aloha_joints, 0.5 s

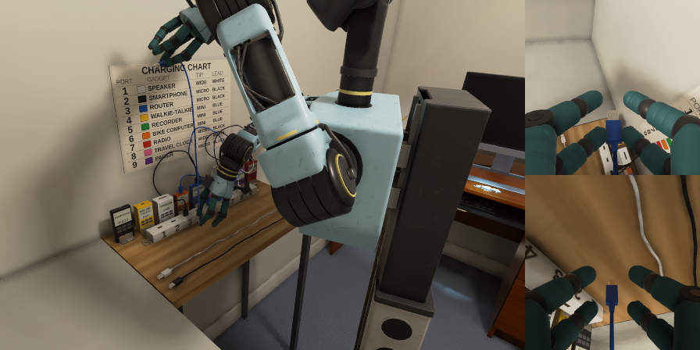R joints 77 47 -99 126 55 -62 -46, 411 -64 70, 30 28 -91, -68 73 0, 27, tips 19 -22 131, 19 22 131, -19 22 131, -19 -22 131. L joints 148 -7 -106 69 101 -108 -156, 469 7 513, 59 51 -62, 75 -63 20, 17, tips 19 17 131, 19 -16 131, -19 -12 130, -19 16 131. Torso joints 691. Base. Camera 10 636 579, 29 -86 -42, -94 -34 5
[2.588, -0.127, -1.847, 1.199, 1.757, -1.891, -2.716, 0.15, 0.019, 0.017, 0.131, 0.019, -0.016, 0.131, -0.019, -0.012, 0.130, -0.019, 0.016, 0.131, 1.348, 0.815, -1.724, 2.202, 0.967, -1.090, -0.804, 0.24, 0.019, -0.022, 0.131, 0.019, 0.022, 0.131, -0.019, 0.022, 0.131, -0.019, -0.022, 0.131, 0.691, 0.000, 0.000, 0.000]

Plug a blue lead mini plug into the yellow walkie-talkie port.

[2.588, -0.127, -1.847, 1.199, 1.758, -1.891, -2.716, 0.15, 0.019, 0.016, 0.131, 0.019, -0.017, 0.131, -0.018, -0.002, 0.125, -0.024, 0.005, 0.127, 1.345, 0.803, -1.722, 2.199, 0.950, -1.109, -0.768, 0.25, 0.019, -0.022, 0.131, 0.019, 0.022, 0.131, -0.019, 0.022, 0.131, -0.019, -0.022, 0.131, 0.691, 0.000, 0.000, 0.000]
